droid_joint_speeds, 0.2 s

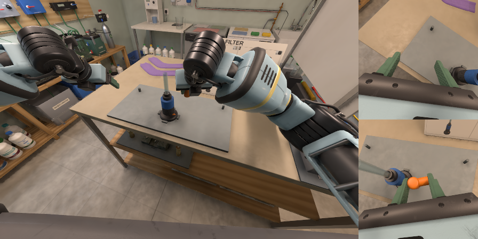R joints 105 14 -62 99 -135 100 61, 591 -16 182, 60 9 -79, 14 -99 0, 42. L joints 124 59 -84 112 -117 80 60, 595 312 192, 63 8 -77, 11 -99 -2, 80. Torso joints 394. Camera 198 4 446, 67 3 -74, 5 -100 0

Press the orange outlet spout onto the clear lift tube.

[0.86, -0.21, -0.43, -0.47, 0.53, 0.20, 0.79, 0.71, 0.00, 0.00, 0.00, 0.00, 0.00, 0.00, 0.00, 0.27, -0.002]
